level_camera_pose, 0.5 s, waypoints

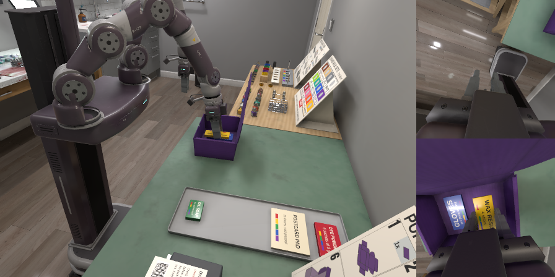R 62 498 889, 21 98 -4, -16 0 -99, 39. L -91 450 1228, 0 100 0, -12 0 -99, 28. Base. Camera 574, 2 51 86, 100 -5 0
R515624472521598496484500401039 L477612557500600500488500401028 B500500500

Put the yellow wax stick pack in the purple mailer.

R515638472521598496484500401000 L477612557500600500489500401028 B501499500
